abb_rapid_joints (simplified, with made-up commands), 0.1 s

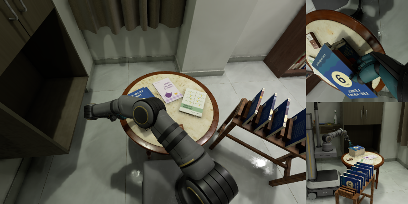R joints -33 72 36 63 -77 93 -40, 457 247 575, 52 -85 -7, -4 6 -100, 16, tips 12 24 104, 20 53 105, 5 53 105. Torso joints 270. Base. Camera 14 156 1233, 60 -3 -80, -5 -100 0
MoveAbsJ [-32.7,72.4,35.7,62.9,-77.2,92.6,-39.8], v10, fine, tool0;
g_MoveTo 16.2;
Set_thumb [12.4,24.4,104.5];
Set_index [20.4,53.3,105.0];
Set_middle [5.5,53.2,105.4];
Set_torso [269.5];
Set_base [0.0,0.0,0.0];

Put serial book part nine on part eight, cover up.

MoveAbsJ [-34.3,71.5,36.1,64.3,-77.7,92.2,-39.8], v80, fine, tool0;
g_MoveTo 23.6;
Set_thumb [12.4,19.9,104.0];
Set_index [20.4,55.9,105.0];
Set_middle [5.5,55.8,105.5];
Set_base [-0.1,0.0,0.0];
